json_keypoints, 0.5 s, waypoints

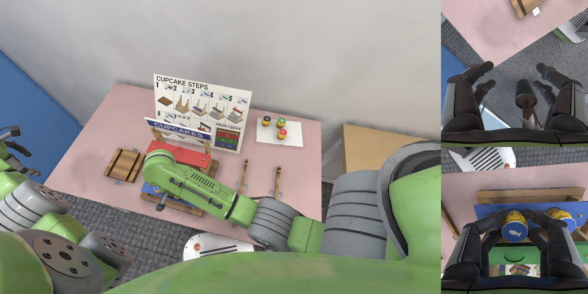R 311 110 115, 0 0 -100, 44 90 0, 21, tips 18 -17 146, 18 20 146, -18 17 146, -18 -19 146. L 434 555 265, 0 0 -100, -85 -53 0, 71, tips 18 44 146, 18 -43 146, -18 -44 147, -18 44 146. Base. Camera 96 -9 825, 47 -8 -88, -17 -98 0
{"right": {"points": [310.3, 110.4, 235.1, 301.6, 91.4, 115.2, 319.9, 128.5, 115.1], "thumb": [18.4, -17.5, 146.0], "index": [18.4, 19.9, 146.3], "middle": [-18.4, 17.4, 146.4], "ring": [-18.4, -19.4, 146.0]}, "left": {"points": [433.4, 555.9, 385.3, 395.0, 531.2, 265.2, 472.5, 579.7, 265.3], "thumb": [18.2, 44.0, 146.2], "index": [18.4, -43.4, 146.5], "middle": [-18.4, -43.6, 146.7], "ring": [-18.4, 43.6, 146.2]}, "base": [0.0, 0.0, 0.000]}

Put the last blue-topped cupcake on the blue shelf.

{"right": {"points": [309.6, 107.4, 227.4, 301.2, 88.5, 107.5, 319.0, 125.4, 107.4], "thumb": [18.4, -17.0, 145.9], "index": [18.4, 20.4, 146.3], "middle": [-18.4, 16.3, 146.0], "ring": [-18.4, -18.6, 145.8]}, "left": {"points": [433.7, 555.9, 385.2, 395.0, 531.0, 265.2, 473.0, 580.0, 265.2], "thumb": [18.2, 44.3, 146.2], "index": [18.4, -44.1, 146.5], "middle": [-18.4, -43.9, 146.7], "ring": [-18.4, 43.9, 146.2]}, "base": [0.1, 0.2, 0.000]}
